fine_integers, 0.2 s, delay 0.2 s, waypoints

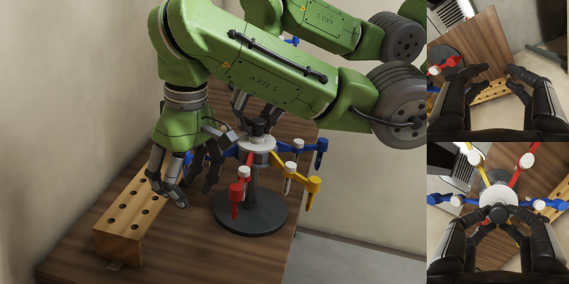R 411 48 216, -1 2 -100, 83 55 0, 22, tips 18 -16 147, 18 22 147, -18 9 146, -18 -11 146. L 462 315 233, 0 0 -100, 45 89 0, 31, tips 18 23 147, 18 -24 147, -18 -23 146, -18 23 147. Base. Camera 272 814 647, 24 -82 -52, -95 -30 3
41101,4779,21631,-14787,-27497,-199,2199,1848,-1639,14686,1842,2160,14669,-1842,922,14618,-1842,-1057,14639,46163,31471,23291,7205,30547,-37,3084,1832,2333,14673,1842,-2351,14670,-1842,-2337,14645,-1842,2337,14656,0,0,0

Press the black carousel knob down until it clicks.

41259,4747,21389,-14793,-27494,-204,4081,1848,-2839,14686,1842,2860,14669,-1842,2822,14618,-1842,-2757,14639,46132,31430,23299,7198,30535,-14,3068,1832,2393,14652,1842,-2299,14602,-1842,-2248,14604,-1842,2311,14676,13,-14,-1
